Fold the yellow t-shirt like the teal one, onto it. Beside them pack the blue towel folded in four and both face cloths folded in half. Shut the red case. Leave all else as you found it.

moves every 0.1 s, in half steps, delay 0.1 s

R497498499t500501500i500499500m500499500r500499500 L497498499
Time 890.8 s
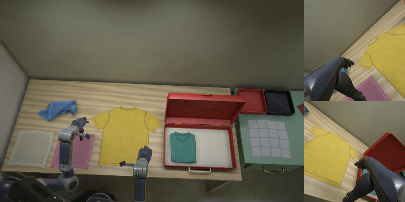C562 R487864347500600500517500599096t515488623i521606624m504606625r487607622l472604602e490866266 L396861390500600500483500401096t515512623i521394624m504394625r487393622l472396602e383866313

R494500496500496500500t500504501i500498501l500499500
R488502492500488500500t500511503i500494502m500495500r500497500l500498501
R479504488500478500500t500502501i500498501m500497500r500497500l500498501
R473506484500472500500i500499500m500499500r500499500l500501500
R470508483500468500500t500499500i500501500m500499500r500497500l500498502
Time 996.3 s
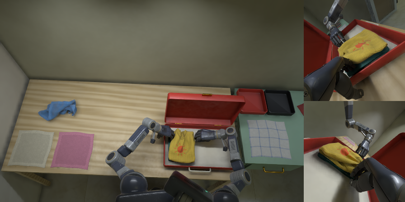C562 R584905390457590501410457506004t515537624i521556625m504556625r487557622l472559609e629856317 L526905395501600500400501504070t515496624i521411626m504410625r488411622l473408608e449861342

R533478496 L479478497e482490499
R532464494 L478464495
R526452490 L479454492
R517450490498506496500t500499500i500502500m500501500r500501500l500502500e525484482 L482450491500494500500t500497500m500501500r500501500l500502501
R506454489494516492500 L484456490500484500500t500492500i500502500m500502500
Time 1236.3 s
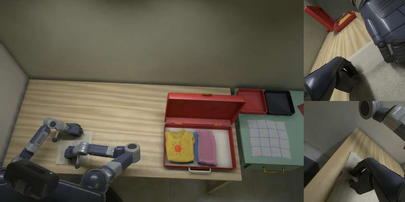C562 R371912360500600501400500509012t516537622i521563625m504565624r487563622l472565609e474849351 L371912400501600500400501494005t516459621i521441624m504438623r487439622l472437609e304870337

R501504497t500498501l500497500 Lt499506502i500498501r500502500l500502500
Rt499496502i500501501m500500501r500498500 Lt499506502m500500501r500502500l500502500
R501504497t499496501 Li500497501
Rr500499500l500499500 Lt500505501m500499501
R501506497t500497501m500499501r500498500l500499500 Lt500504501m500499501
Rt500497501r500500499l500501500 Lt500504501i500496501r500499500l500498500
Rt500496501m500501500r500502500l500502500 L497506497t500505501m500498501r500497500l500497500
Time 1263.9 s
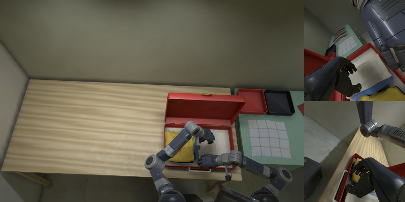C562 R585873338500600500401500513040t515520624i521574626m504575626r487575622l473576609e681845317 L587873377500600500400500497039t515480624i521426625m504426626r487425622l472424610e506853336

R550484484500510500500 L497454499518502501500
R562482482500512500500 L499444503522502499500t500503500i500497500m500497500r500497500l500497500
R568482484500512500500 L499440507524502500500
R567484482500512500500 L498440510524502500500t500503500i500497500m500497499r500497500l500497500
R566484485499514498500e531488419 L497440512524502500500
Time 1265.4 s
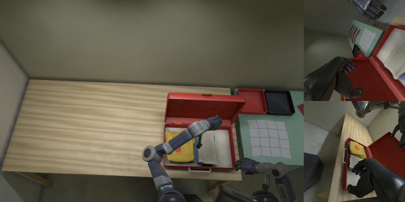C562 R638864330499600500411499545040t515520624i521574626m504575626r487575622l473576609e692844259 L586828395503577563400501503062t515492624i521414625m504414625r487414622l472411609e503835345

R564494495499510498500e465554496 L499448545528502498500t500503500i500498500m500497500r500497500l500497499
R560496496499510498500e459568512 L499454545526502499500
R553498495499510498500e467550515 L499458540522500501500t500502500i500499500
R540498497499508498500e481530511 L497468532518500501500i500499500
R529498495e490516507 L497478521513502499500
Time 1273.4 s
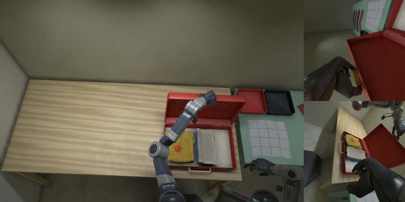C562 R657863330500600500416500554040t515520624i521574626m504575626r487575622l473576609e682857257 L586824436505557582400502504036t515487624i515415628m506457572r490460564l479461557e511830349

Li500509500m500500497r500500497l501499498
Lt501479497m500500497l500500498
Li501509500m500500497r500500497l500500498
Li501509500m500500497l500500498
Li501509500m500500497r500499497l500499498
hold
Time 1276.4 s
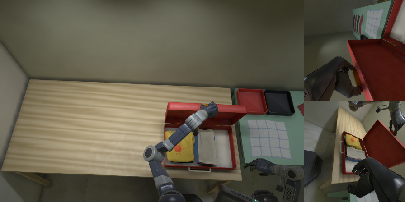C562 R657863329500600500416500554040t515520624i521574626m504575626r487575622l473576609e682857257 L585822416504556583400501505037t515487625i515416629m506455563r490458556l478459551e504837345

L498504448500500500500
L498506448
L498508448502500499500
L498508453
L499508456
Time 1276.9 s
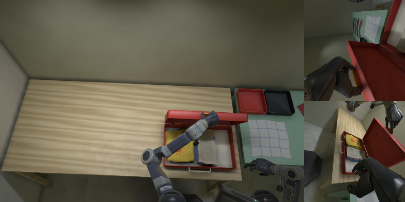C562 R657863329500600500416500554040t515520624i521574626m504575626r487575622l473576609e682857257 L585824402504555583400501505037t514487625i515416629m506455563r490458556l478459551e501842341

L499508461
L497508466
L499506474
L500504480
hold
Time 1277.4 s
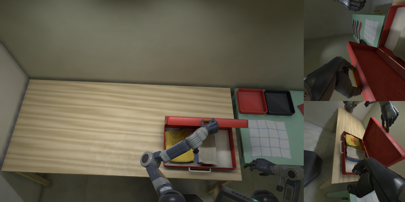C562 R657863329500600500416500554040t515520624i521574626m504575626r487575622l473576609e682857257 L584826392504555584400501505036t514487625i516416629m506455563r490458556l478459551e500846339

hold
hold
L500500496
L499502489
L498506481
L497510470
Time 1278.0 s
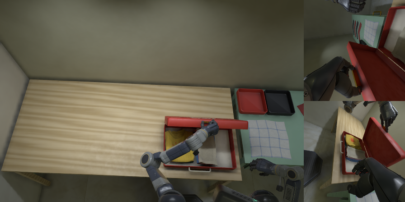C562 R657863329500600500416500554040t515520624i521574626m504575626r487575622l473576609e682857257 L584827391504555583400501505036t514487625i516416629m506455563r490458556l478459551e500846338

L497514464
L496518458502500499500
L497522455
L497524455
L497524455
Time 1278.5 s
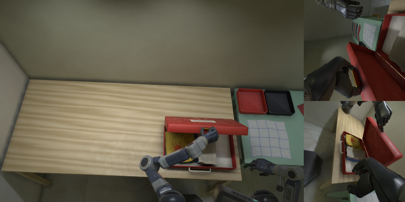C562 R657863329500600500416500554040t515520624i521574626m504575626r487575622l473576609e682857257 L584831381504554584400501505036t513487624i516416629m506455563r490458556l478459551e499852334

L498526457500500500500
L498528459
L497530460
L497532460500498500500
L498532461
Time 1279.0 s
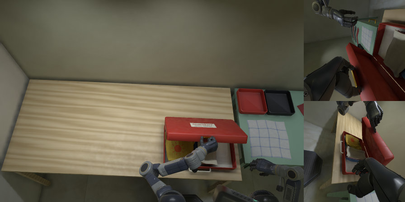C562 R657863329500600500416500554040t515520624i521574626m504575626r487575622l473576609e682857257 L583839370504553584400501505036t513486624i516416629m506455563r490458556l478459551e498860327

L498534463500500500500
L497534464
L497536464502500499500
L498538468
L498538468
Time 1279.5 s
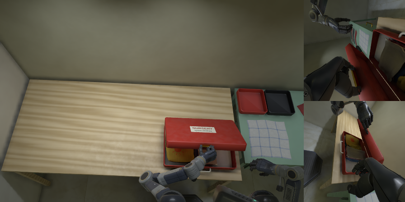C562 R657863329500600500416500554040t515520624i521574626m504575626r487575622l473576609e682857257 L583848360504552585400500505035t512486624i516416629m506455563r490458556l478459551e498870314

L499540470t505481497i500509499
L500542471
L498542472
L501542473t505473496i500519494
L502540477502500499500t505465495i500520493r500499499
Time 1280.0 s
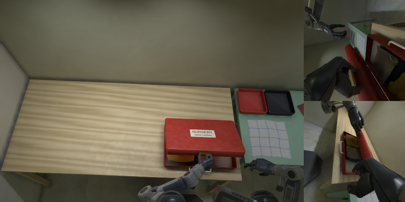C562 R657863329500600500416500554040t515520624i521574626m504575626r487575622l473576609e682857257 L582859352504552585400500504028t511482624i517424629m506455563r490458556l478459551e497877294

L501540479t505470497i500514494
L504540480t505479497i499499498
L505538482t505488498i499494501m500501501r500500501
L504534485t505491498i498495501m500501502r500501502l500500501
L503530488t505493499i499496501m500501504r500501503l501501503
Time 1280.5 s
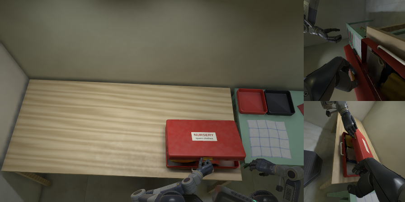C562 R657863329500600500416500554040t515520624i521574626m504575626r487575622l473576609e682857257 L582869346504551586400500504006t510467625i517435624m506455563r490457556l478459551e486873291

L499524489t505494499m500501504r500501504l501501503
L498518492t501501500i499498501m500501507r500502506l501502505
Lt500520500i499495500m500500506r500501504l500501503
L497496499t500524500i499492500m500500506
Li500492500m500500502r500500502l500500502
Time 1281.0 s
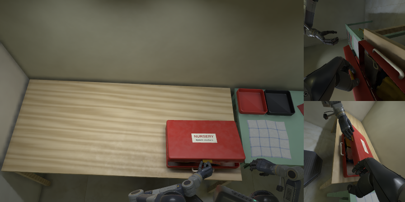C562 R657863329500600500416500554040t515520624i521574626m504575626r487575622l473576609e682857257 L583875344504551586400501505005t515464624i515431626m506457570r490459562l479461556e483871290

L499498498t500506500i500493500m500500502
Lr500500502
Lr500500502l500500501
Lt500499500l500500501
L497500495
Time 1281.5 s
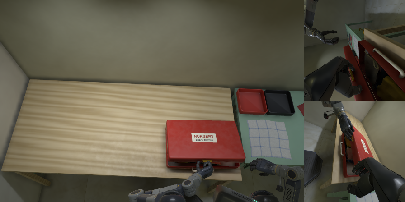C562 R657863329500600500416500554040t515520624i521574626m504575626r487575622l473576609e682857257 L583874344504551586400500505030t515484625i515422625m506457574r490459565l479461559e483871290

L497502493
L495504494502500499500i500501500
L497506495
L497506495
L498506496i500502500
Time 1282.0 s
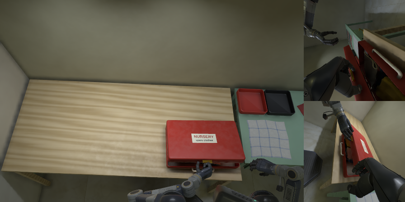C562 R657863329500600500416500554040t515520624i521574626m504575626r487575622l473576609e682857257 L582875343504551586400501505029t515484624i515421625m506457574r490459566l478461559e481870290

L498506496
L498504496
Li499501500
Li499501500
hold
Li500502500
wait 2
L499500498
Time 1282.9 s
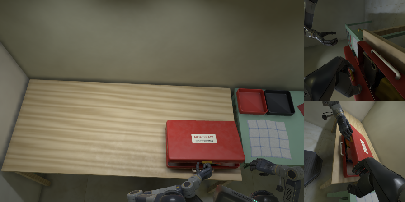C562 R657863329500600500416500554040t515520624i521574626m504575626r487575622l473576609e682857257 L582877343504551586400501505028t515484624i515424625m506457574r490459566l478461559e481869290

hold
L499500498
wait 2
L499502498501500497500
L499506498e494494505
L498512496i500499500e490490511
L498516496502498499500e490490511
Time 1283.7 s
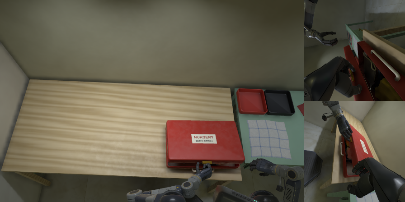C562 R657863329500600500416500554040t515520624i521574626m504575626r487575622l473576609e682857257 L582878343505550586400502505028t515484624i515424625m506457574r490459566l478461559e480869290

L498520496e491492509
L497522495502500499500e490492507
L497524495504500500500e490492507
L498526496e493492508
L498526496502500499500e494494505
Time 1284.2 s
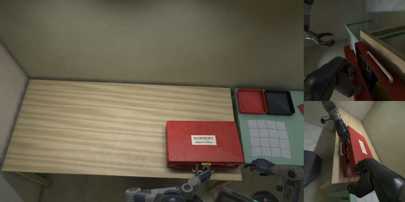C562 R657863329500600500416500554040t515520624i521574626m504575626r487575622l473576609e682857257 L582883342504549587400502504028t515483624i515423625m506457574r490459566l478461559e478866293

L498526496e495494504
L499524498502500499500e496492515
L499522498e496488530
L497518499502500499500t500499500e496486535
L498516501503500501500e498486534
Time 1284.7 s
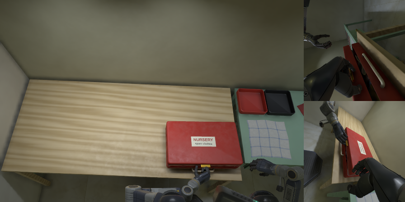C562 R657863329500600500416500554040t515520624i521574626m504575626r487575622l473576609e682857257 L582890341505547588400502504028t515484624i515423625m506457574r490459566l478461559e476864297

L498514501503500501500e502488532
L498512501504500498500e502488532
L498512501e504488531
L498510501502500499500i499500500e505488529
L498508501e506488526
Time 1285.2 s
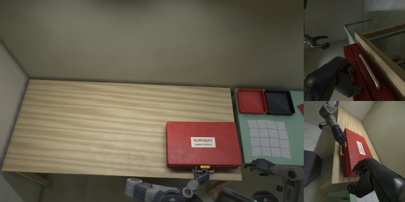C562 R657863329500600500416500554040t515520624i521574626m504575626r487575622l473576609e682857257 L582894340505545589400502504028t515483624i515423625m506457574r490459566l478461559e477861305

L499506503503500501500e508490527
L499506503e508490527
L498506501502500499500e508490527
L498508501502500499500e509488529
L498508501502500499500e513486532
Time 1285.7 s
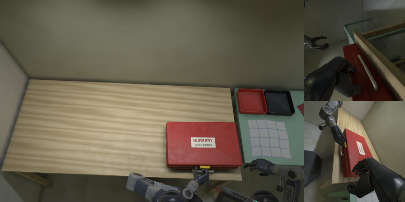C562 R657863329500600500416500554040t515520624i521574626m504575626r487575622l473576609e682857257 L582896340505544590400502504028t515483624i514423625m506457574r490459566l478461559e479858313

L498506501i501500500e516484534
L498506501503500501500e516484534
Le511490524
L498500501502500499500t500501500
hold
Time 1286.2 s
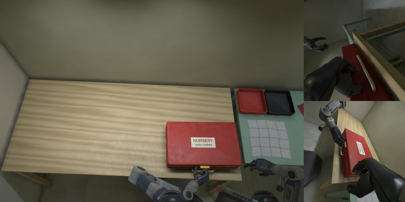C562 R657863329500600500416500554040t515520624i521574626m504575626r487575622l473576609e682857257 L582897340505542591400502504027t515482624i515423625m506457574r490459566l478461559e483855321

hold
B499500500
L498500501 B491500500
B478501500
B463502500
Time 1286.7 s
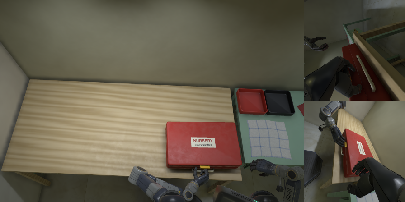C562 R657863328500600499416500554040t515520624i521574626m504575626r487575622l473576609e682857256 L582898339505542591400502504028t515483624i515423625m506457574r490459566l478461559e483855319

B451502500
B445503500
B446503500
B452502500
B463501500
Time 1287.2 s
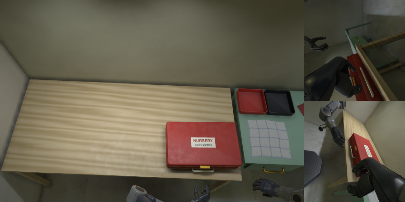C562 R656862299500600501416499554040t515520624i521574626m504575626r487575622l473576609e681857230 L581897310505541591400502504028t515483624i515423625m506457574r490459566l478461559e481855294

B478501500
hold
hold
hold
hold
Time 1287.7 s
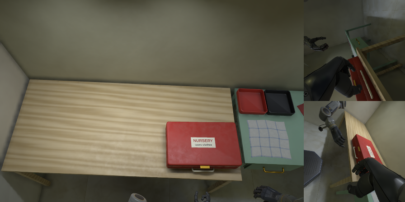C562 R655863292500600500416500554040t515520624i521574626m504575626r487575622l473576609e681857220 L581897303505542591400502504028t515483624i515423625m506457574r490459566l478461559e481855283

hold
hold
hold
hold
hold
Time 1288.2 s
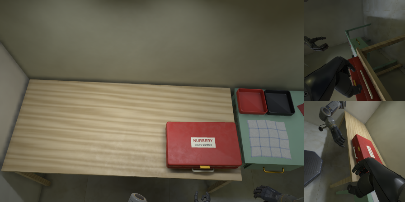C562 R655863292500600500416500554040t515520624i521574626m504575626r487575622l473576609e681857220 L581897303505542591400502504028t515483624i515423625m506457574r490459566l478461559e481855283

hold
hold
hold
hold
hold
